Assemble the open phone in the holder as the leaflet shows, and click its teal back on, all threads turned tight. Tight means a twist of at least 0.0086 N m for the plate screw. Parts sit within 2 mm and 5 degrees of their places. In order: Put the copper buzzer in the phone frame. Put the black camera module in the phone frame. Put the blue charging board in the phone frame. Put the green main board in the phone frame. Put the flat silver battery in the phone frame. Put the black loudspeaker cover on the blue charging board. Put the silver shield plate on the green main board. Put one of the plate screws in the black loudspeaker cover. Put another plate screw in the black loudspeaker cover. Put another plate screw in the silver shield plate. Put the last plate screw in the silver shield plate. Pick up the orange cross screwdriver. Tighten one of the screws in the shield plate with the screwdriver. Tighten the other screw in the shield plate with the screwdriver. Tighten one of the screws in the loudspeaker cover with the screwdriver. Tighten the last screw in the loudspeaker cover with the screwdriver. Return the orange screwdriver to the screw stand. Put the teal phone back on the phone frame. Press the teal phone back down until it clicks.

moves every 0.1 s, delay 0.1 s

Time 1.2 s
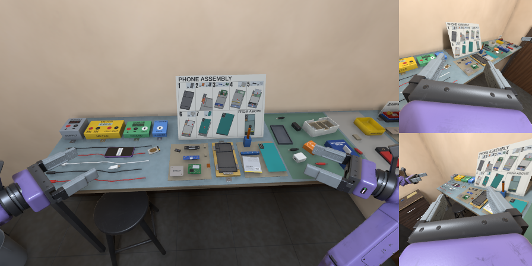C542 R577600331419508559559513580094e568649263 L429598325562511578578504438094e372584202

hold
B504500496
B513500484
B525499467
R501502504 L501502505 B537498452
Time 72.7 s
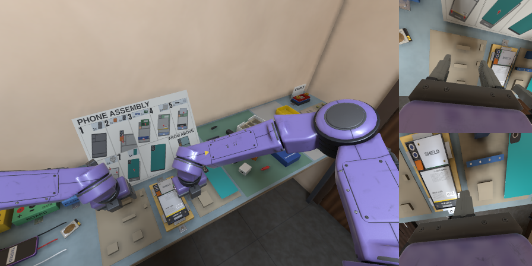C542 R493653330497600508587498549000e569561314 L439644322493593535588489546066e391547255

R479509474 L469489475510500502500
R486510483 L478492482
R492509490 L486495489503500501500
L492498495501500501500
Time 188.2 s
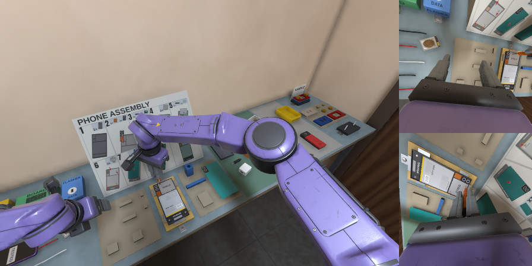C542 R465644347500600500402500522011e538569312 L426640312491587548589485544069e380549234

R502500500500433500500
R502502500500452500500
R501503500500477500500
R500503500500512500500
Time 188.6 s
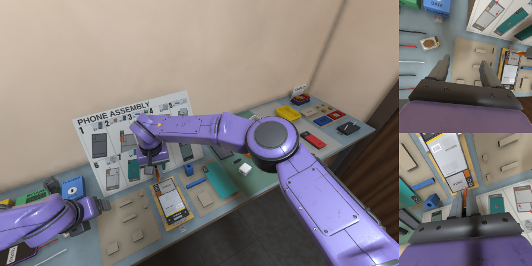C542 R465644347500600500406500465011e539569312 L426640312491587548589485544069e380549234

R499502500500541500500e496499499
R499502500500561500500
R498502500500569500500
R498502500500571500500
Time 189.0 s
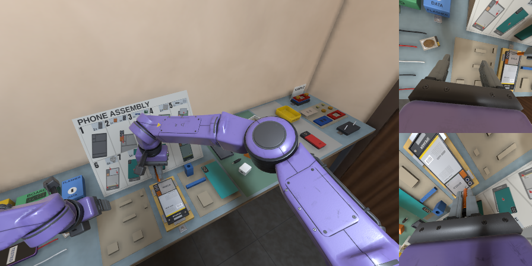C542 R465644347500600500400500507011e538568312 L425640312491587548589485544069e380549234

R498502501500571500500
R499502501500572500500
R499502501500572500500
R499502501500572500500
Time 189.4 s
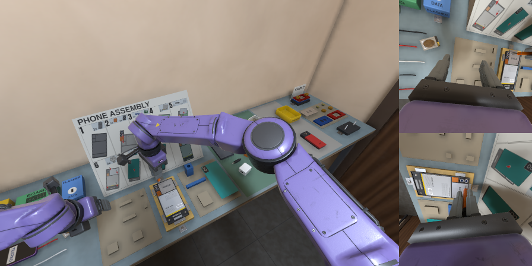C542 R465644348500600500436500577011e537569311 L426640312491587548589485544069e380549234

R500502502500572500500
R500502502500572500500
R500502502500572500500
R501502501500572500500
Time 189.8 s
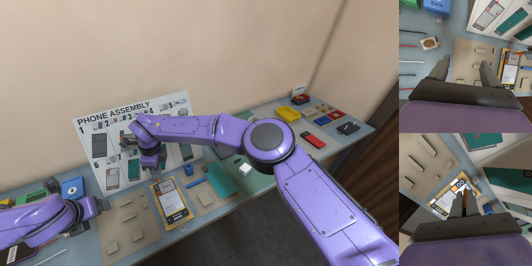C542 R465644348500600500511500599011e537569311 L425640312491587548589485544069e380549234

R501502501500572500500e500499500
R501502501500572500500
R501502501500572499500
R501502500500572499500
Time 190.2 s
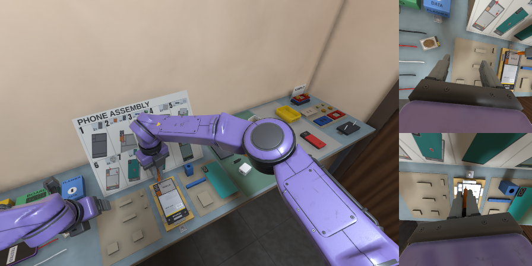C542 R465644349500600500580501560011e537569312 L425640312491587548589485544069e380549234

R502502500500572499500
R502502500500572500500
R502502499500572500500
R502502499500572500500
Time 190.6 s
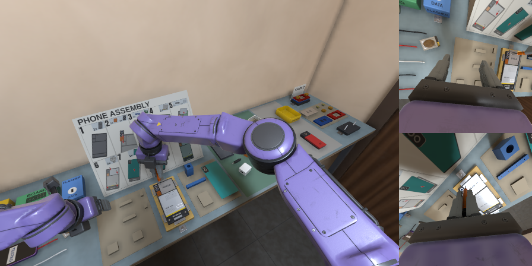C542 R465644349500600500599500484011e538569312 L425640312491587548589485544069e380549234

R501502499500572500500
R501502499500572500500
R501502499500572500500
R501502498500572500500e500498500
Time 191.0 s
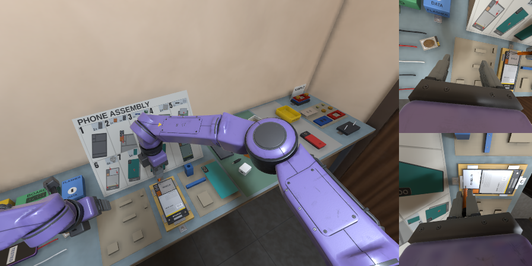C542 R466644348500600500556500417011e539569312 L425640312491587548589485544069e380549234

R500502498500572500500
R500502498499572500500
R500502498499568500500
R500502499499550500500
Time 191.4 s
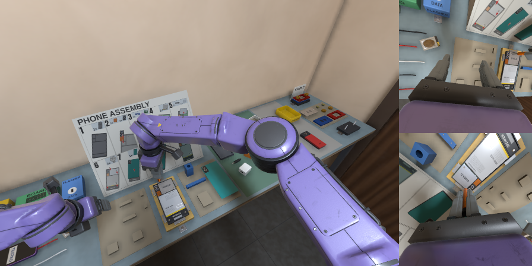C542 R466644348500600500479500402011e539569312 L425640312491587548589485544069e380549234

R500502499500528500500
hold
hold
hold
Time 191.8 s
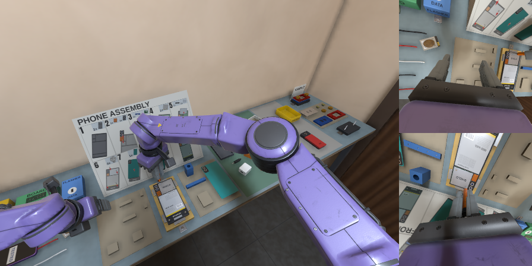C542 R466644348500600500448500415011e539569312 L425640312491587548589485544069e380549234

hold
R500500500
R500498500499497500500
R500498500499478500500
R500498501500456500500
R500498501500439500500
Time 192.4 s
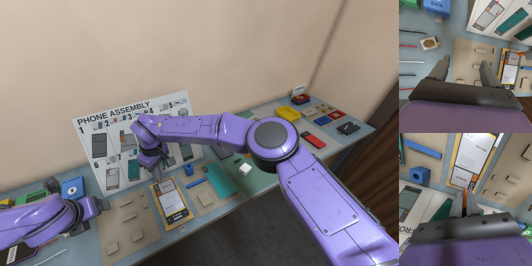C542 R466644347500600499459500409011e539569312 L426640311491587548589485544069e380549234

R501499502500432500500
R500500502500430500500
R500500502500430500500
R499500501500429500500
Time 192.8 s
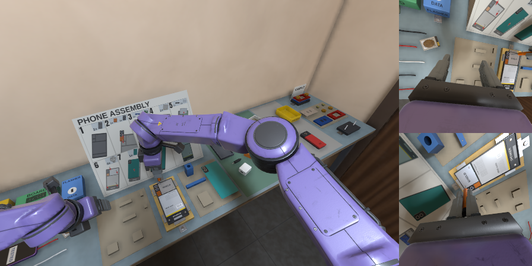C542 R466644348500600500523500403011e539569312 L426640312491587548589485544069e380549234

R499500501500429500500
R499500501500429500500
R499500501500429500500
R499500500500429500500
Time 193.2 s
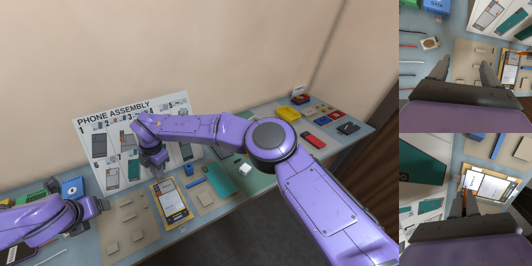C542 R465644349501600500591499459011e538569311 L426640312491587548589485544069e380549234

R498500500500429501500
R498500499500429501500
R498500499500429501500
R499499499500429500500
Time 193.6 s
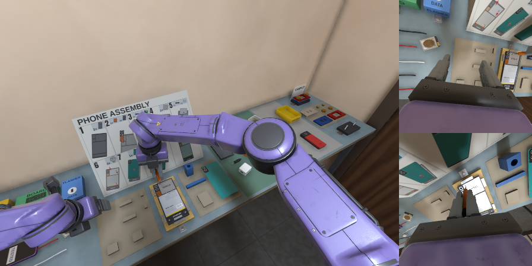C542 R465644349500600500596500528011e538569311 L426640312491587548589485544069e380549234

R499499499500429500500
R499499499500429500500
R499500499500429500500
R500500498500429500500
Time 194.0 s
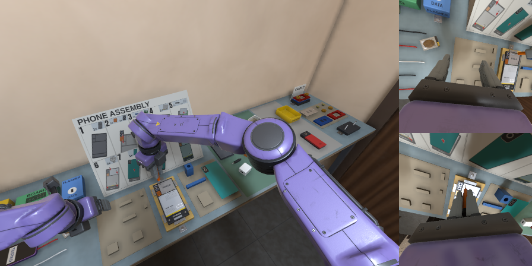C542 R465644348500600500546500589011e537569311 L426640311491587548589485544069e380549234

R500500498500429500500
R501500498500429500500
R501500499500429500500
R501500499500429500500
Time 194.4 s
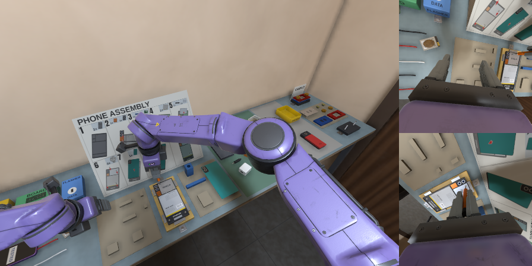C542 R464644348500600500467500594011e538569311 L426640311491587548589485544069e380549234

R502500499500429500500
R502500499500429500500
R502500499500429500500
R502500499500429500500
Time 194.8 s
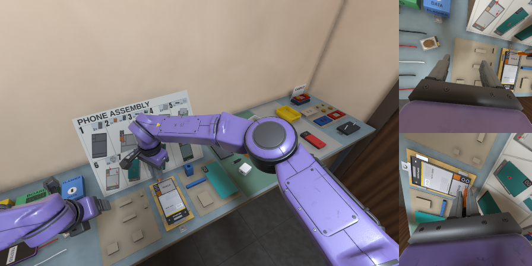C542 R465644347500600500409500541011e538569312 L426640311491587548589485544069e380549234

R502500500500433499500
R501502500500452499500
R501503500500477499500
R500503500500512500500
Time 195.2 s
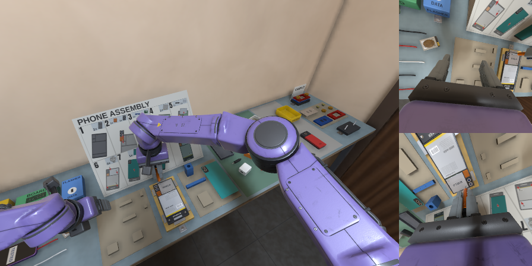C542 R465644347500600500405500468011e539568312 L425640312491587548589485544069e380549234

R499503500500541500500e498498498
R499503500500561500500
R499503500500569500500
R499503501500571500500
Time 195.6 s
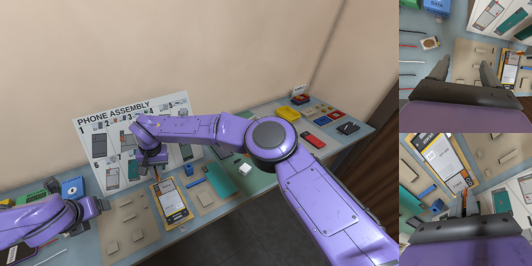C542 R465644348500600500400500497011e538568312 L425640312491587548589485544069e380549234

R499503501500572500500
R499503501500572500500
R499503501500572500500
R499503501500572500500
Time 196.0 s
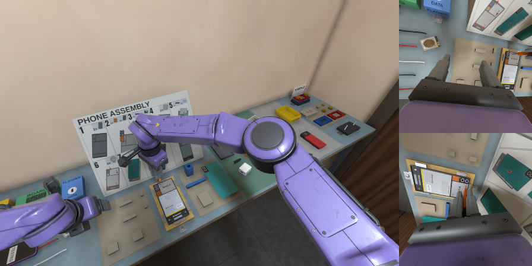C542 R465644348500600500428500570011e537568311 L425640312491587548589485544069e380549234

R500503502500572500500
R500503502500572500500
R500503502500573500500
R501503501500573500500
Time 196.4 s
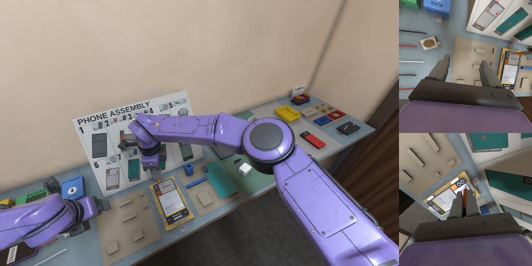C542 R464644348500600500501500600011e537569311 L425640312491587548589485544069e380549234

R501503501500572500500
R501503501500572500500
R501503501500572500500
R502503501500572500500
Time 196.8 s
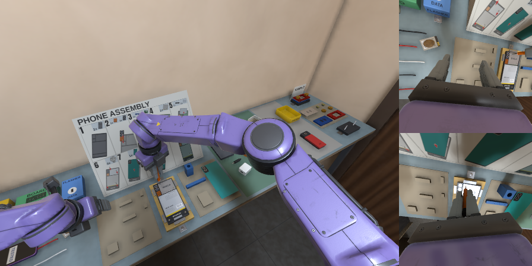C542 R465644349500600500573500568011e537570312 L425640312491587548589485544069e380549234

R502503500500572500500
R502503500500572499500e500498499
R502503500500572499500
R501503499500573499500
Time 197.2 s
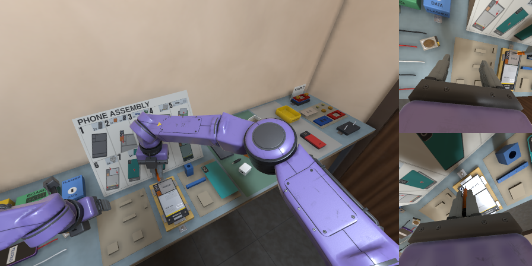C542 R465644349500600500600500494011e538570312 L425640312491587548589485544069e380549234

R501503499500573500500
R501503499500572500500
R501503499500572500500
R501503499500572500500
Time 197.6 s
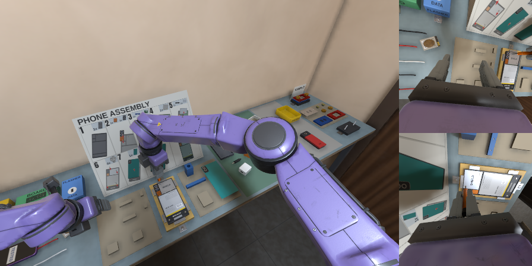C542 R466644349500600500564500423011e538569312 L425640312491587548589485544069e380549234

R501503498500572500500
R500503498500572500500
R500503498500569500500
R500503499499550500500
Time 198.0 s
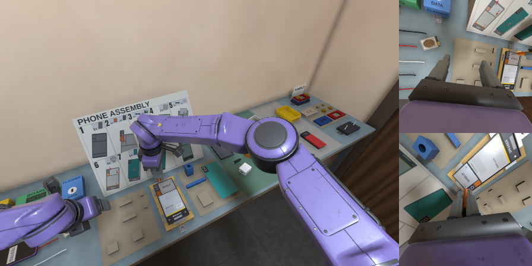C542 R466644348500600501489501401011e539569312 L426640312491587548589485544069e380549234

R500503499499528500500
hold
R500503500500504500500
hold
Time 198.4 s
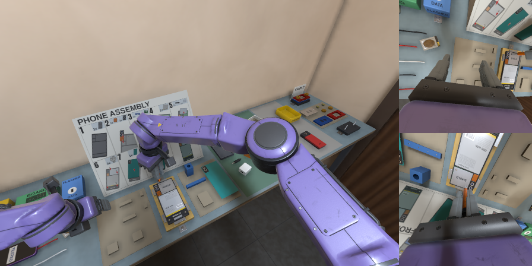C542 R466644348500600500448500414011e539569312 L425640312491587548589485544069e380549234

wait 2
R500501500
R500499500500497500500
R500498500500478500500
R501498501500456500500
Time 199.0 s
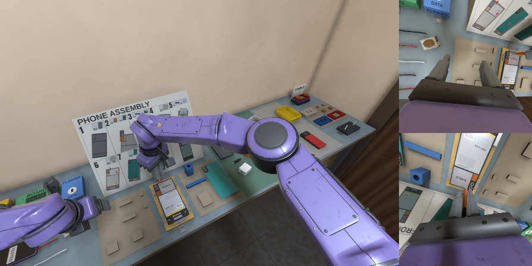C542 R466644348500600500448500414011e539569312 L426640312491587548589485544069e380549234

R501499501500439500500
R500499501500432500500
R500500502500430500500
R499500502500430500500
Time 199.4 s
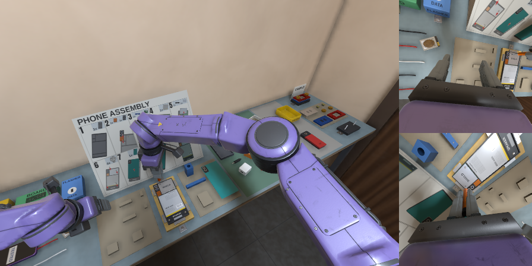C542 R466644348500600500503500400011e539569312 L425640312491587548589485544069e380549234

R499500501500429500500
R499500501500429500500
R499500501500429500500
R499500501500429500500
